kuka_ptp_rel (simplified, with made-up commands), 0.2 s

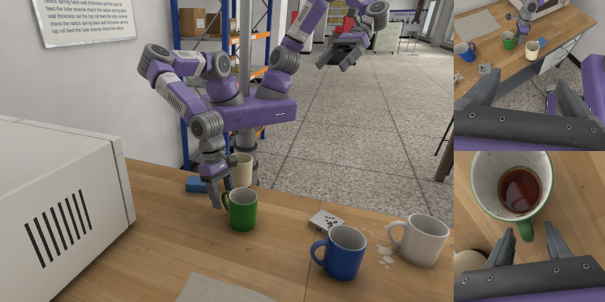R joints 56 61 51 91 102 -46 1, 531 -332 49, 26 11 -96, 40 -92 0, 50. L joints 0 11 -4 107 36 64 68, 421 87 385, 7 -77 -63, -100 -2 -8, 94. Torso joints 326. Camera 1128 -570 522, -83 34 -44, 38 92 0

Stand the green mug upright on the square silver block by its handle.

R: PTP_REL {A1 2.71, A2 -0.24, A3 0.63, A4 2.69, A5 -2.25, A6 5.95, A7 1.04}
